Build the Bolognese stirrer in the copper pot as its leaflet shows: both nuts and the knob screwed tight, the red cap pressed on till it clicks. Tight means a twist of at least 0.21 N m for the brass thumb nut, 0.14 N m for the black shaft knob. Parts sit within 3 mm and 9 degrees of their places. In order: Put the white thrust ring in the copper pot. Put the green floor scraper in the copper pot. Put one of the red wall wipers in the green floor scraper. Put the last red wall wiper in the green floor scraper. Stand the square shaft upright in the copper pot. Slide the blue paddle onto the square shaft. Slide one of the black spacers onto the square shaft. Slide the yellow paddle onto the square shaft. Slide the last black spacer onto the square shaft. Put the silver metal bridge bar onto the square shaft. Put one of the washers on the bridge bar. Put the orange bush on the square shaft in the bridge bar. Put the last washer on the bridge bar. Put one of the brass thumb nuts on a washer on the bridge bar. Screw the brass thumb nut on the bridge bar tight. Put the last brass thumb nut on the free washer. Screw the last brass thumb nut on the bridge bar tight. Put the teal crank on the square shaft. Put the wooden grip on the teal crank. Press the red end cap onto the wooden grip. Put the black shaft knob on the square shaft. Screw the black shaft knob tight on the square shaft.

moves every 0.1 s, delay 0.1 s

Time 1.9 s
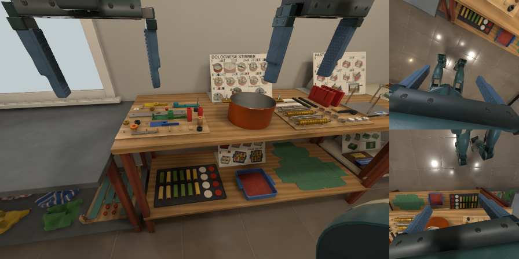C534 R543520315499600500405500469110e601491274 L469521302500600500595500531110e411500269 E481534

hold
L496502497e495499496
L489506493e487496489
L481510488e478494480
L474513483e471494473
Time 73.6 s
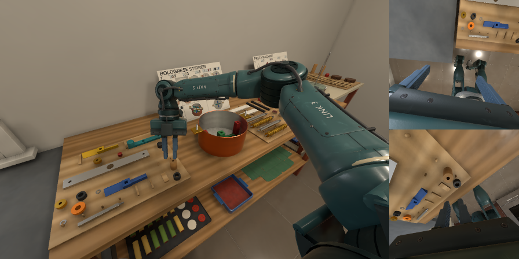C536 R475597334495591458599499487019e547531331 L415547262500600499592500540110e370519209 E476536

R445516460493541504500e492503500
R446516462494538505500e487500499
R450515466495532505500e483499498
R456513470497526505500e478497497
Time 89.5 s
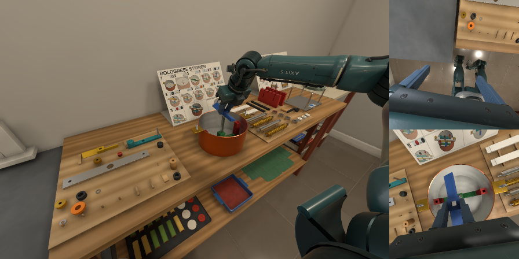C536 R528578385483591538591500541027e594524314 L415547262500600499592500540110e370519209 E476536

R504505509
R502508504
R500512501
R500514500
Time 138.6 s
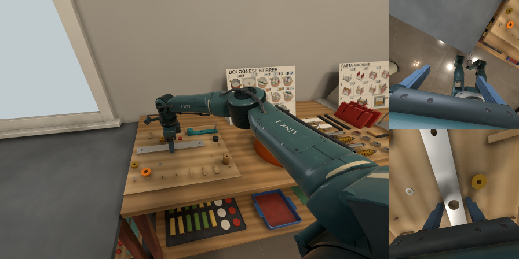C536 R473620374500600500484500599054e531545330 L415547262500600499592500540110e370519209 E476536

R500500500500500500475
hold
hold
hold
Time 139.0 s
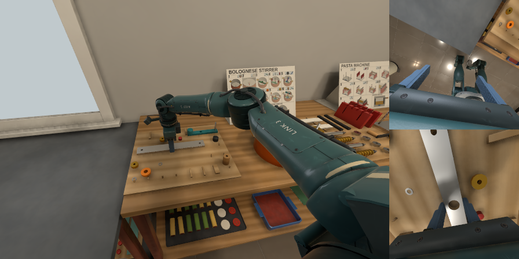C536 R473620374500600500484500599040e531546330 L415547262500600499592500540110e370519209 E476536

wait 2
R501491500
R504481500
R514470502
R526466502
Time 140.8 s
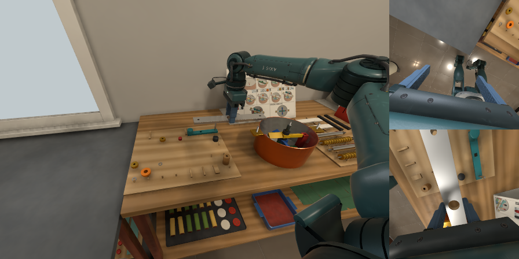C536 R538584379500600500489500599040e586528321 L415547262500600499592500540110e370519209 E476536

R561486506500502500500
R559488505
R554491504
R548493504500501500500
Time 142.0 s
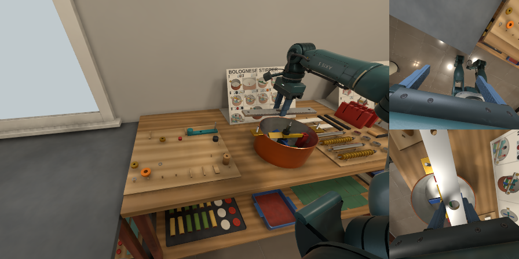C537 R586579384500600500493500600040e601532310 L415547262500600499592500540110e370519209 E476536

hold
R505500494
R511501488
R516502482
R517502479
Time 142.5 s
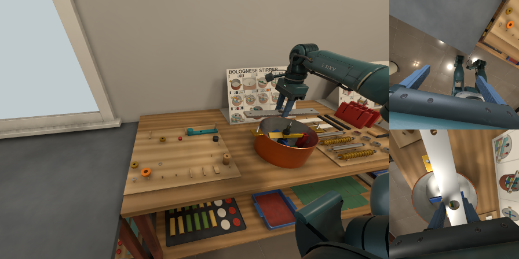C537 R588580381501600500493500600040e604533308 L415547262500600499592500540110e370519209 E476536

R516502482
R512502487
R506504493
R502507497
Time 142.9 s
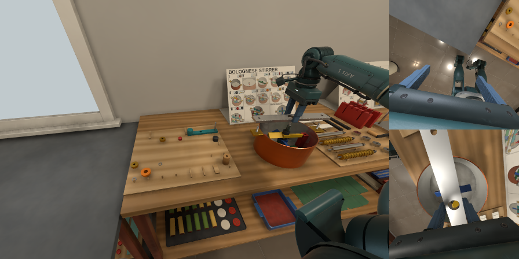C536 R594581374500600500493500600040e610537301 L415547262500600499592500540110e370519209 E476536

R500512499
R500515500
R500513500
R500509500
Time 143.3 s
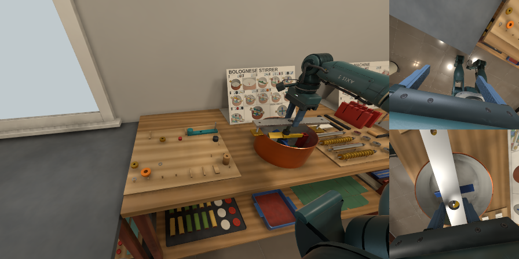C537 R595586373501600500493500600040e611538300 L415547262500600499592500540110e370519209 E476536

R500504500
hold
hold
hold
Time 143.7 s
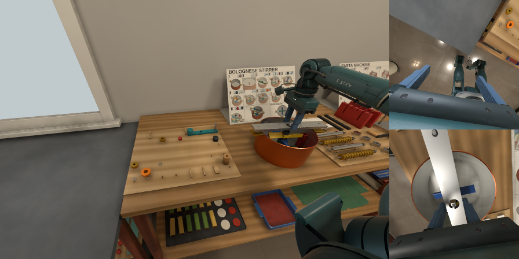C537 R595589373501600500493500600040e611539300 L415547262500600499592500540110e370519209 E476536

R499505500
R499510499
R500512499
R500509500
hold
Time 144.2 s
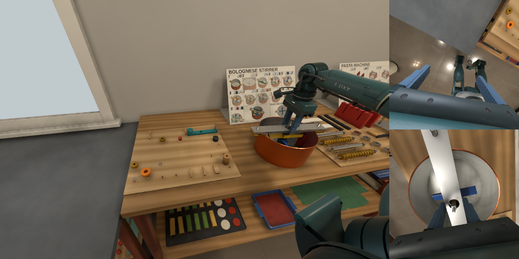C537 R595592373501600500493500600040e611540300 L415547262500600499592500540110e370519209 E476536

R500504500
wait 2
R500496500
R500486500
R499474500e498492502
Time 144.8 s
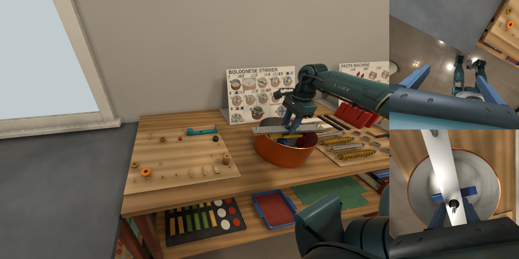C536 R595592373501600500493500600040e611540300 L415547262500600499592500540110e370519209 E476536

R498469501e497490502
R493475507e492488509
R487484514
R483490519500501500500
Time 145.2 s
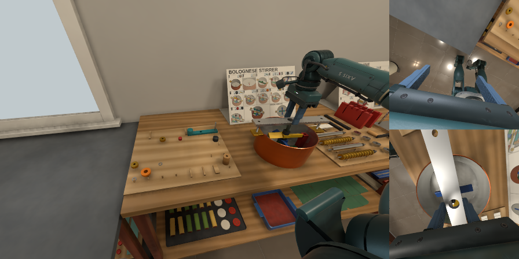C536 R594583374500600501493500600040e610536301 L415547262500600499592500540110e370519209 E476536

R482494520
R485497516
R490498512
R495498506
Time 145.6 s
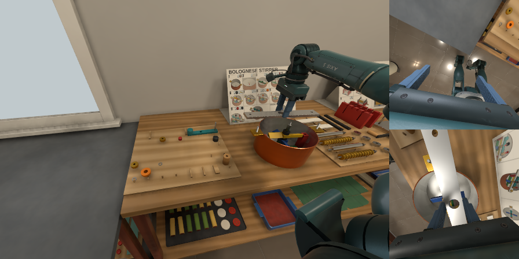C537 R587579382500600500494500600040e603532309 L415547262500600499592500540110e370519209 E476536

hold
hold
R506499494
R512500487500500499500
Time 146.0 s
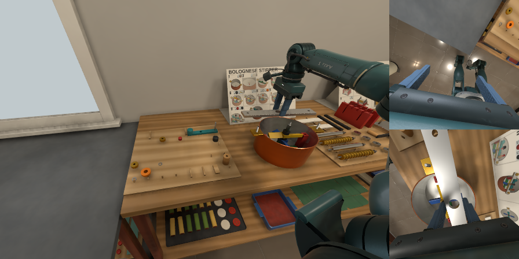C536 R585579384500600500494500600040e601532310 L415547262500600499592500540110e370519209 E476536

R517501481
R519502479500500499500
R516501482500500499500
R512501487
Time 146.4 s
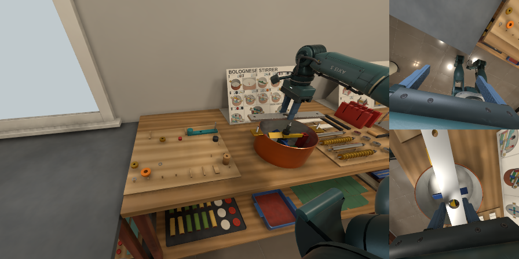C537 R592580377502600501494499600040e608535304 L415547262500600499592500540110e370519209 E476536

R506503493499500499500
R502507497
R500512500
R500516500
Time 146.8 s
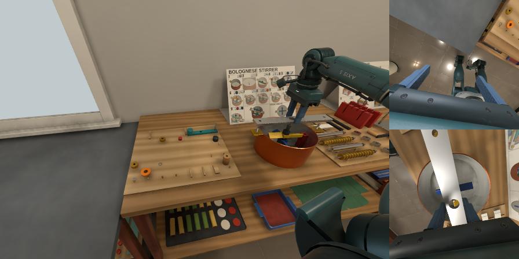C536 R595582373503600500494500600040e611537300 L415547262500600499592500540110e370519209 E476536

R500514500
R500509500
R500505500
hold
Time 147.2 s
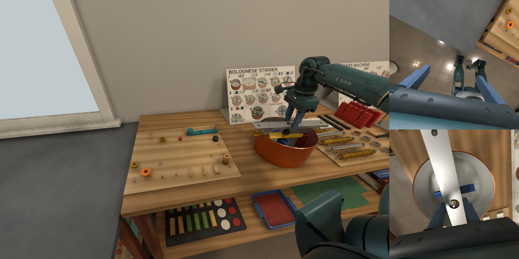C536 R595588373503600500493500600040e611538300 L415547262500600499592500540110e370519209 E476536

hold
hold
R500505500
R500510500
R500512500
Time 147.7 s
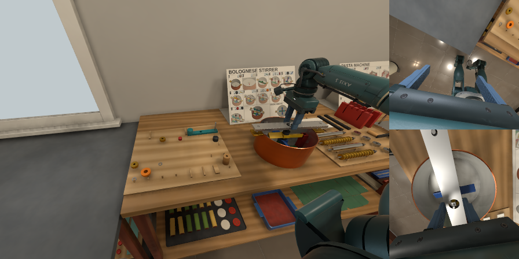C536 R595588373503600500493500600040e611538300 L415547262500600499592500540110e370519209 E476536

R500509500
R500505500
hold
hold
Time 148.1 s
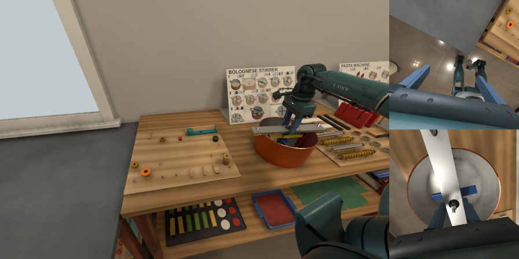C536 R595593373503600500494500600040e611539300 L415547262500600499592500540110e370519209 E476536

R500494500
R500484500
R500473500
R499469501
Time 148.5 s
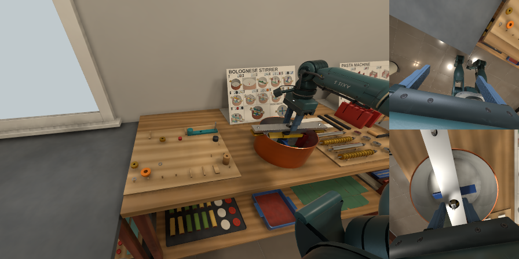C537 R595589373503600500493501600040e611539300 L415547262500600499592500540110e370519208 E476536

R493476508
R486485515e486486515
R482492519
R482495519501500500500
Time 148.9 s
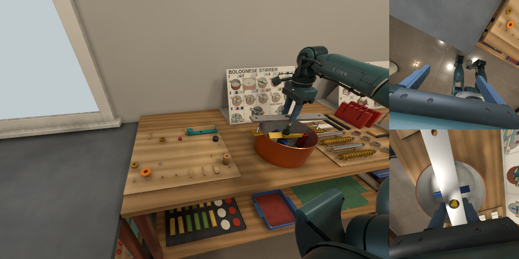C537 R591580377503600500494501600040e608535304 L415547262500600499592500540110e370519209 E476536

R485497516
R489497511
R494498506
hold
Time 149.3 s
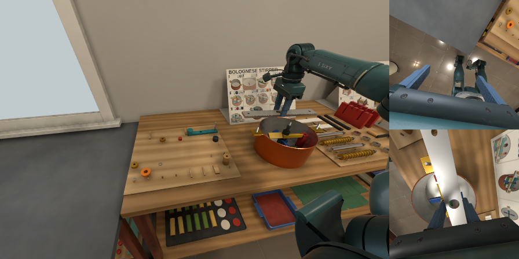C537 R586580383503600500494500600040e601532310 L415548262500600499592500540110e370519208 E476536

hold
hold
R506499494
R512500487
R517500481
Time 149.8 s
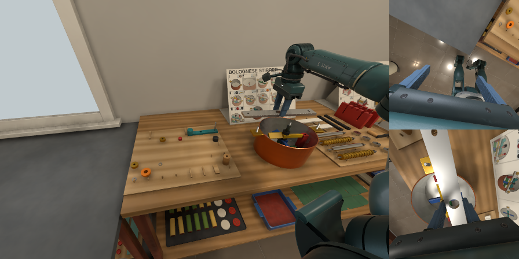C537 R586580383503600500494500600040e602532309 L415548262500600499592500540110e370519208 E476536

R517500480500499500500
R515500482
R511500487
R507503492
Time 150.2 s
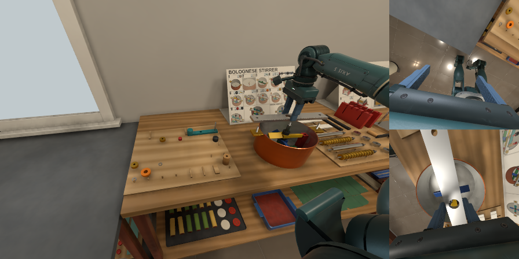C536 R593580375503600501493499600040e609536302 L415548262500600499592500540110e370519209 E476536

R502507497
R500512500
R500515500
R500514500
